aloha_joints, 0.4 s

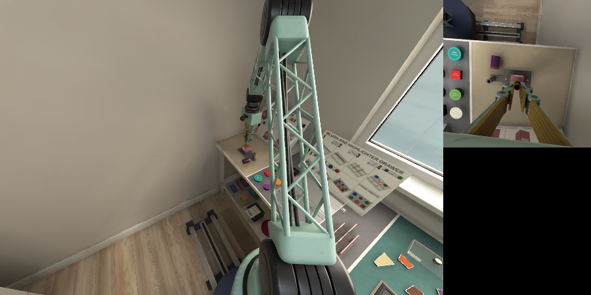R joints 32 49 94 0 37 61, 740 -447 125, 0 0 -100, 100 -7 0, 14. Torso joints 147. Camera 53 168 824, 66 -38 -65, -50 -87 0
[0.563, 0.849, 1.639, 0.007, 0.654, 1.071, 0.08, 0.147]

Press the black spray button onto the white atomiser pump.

[0.563, 0.859, 1.641, 0.006, 0.640, 1.072, 0.00, 0.147]
